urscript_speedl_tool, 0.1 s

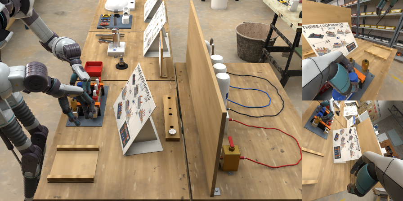R -260 849 1127, 38 88 -29, 56 3 83, 36, tips 21 30 153, 30 86 155, 5 87 155. L -391 1083 1640, -24 86 -45, -87 1 49, 30, tips 23 -31 153, 30 -83 154, 6 -82 154. Base. Camera 1185, 0 56 83, 100 -1 0

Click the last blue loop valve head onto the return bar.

speedl(in_tool([0.000, 0.000, 0.000, 0.00, 0.00, 0.00]), a=5) # right
rq_move(178) # right
set_thumb([0.000, 0.000, 0.000]) # right
set_index([0.000, 0.000, 0.000]) # right
set_middle([0.000, 0.000, 0.000]) # right
speedl(in_tool([0.000, 0.000, 0.000, 0.00, 0.00, 0.00]), a=5) # left
rq_move(221) # left
set_thumb([0.011, 0.001, -0.010]) # left
set_index([0.007, 0.014, -0.006]) # left
set_middle([-0.005, -0.020, 0.010]) # left
set_base([0.000, 0.000, 0.00])
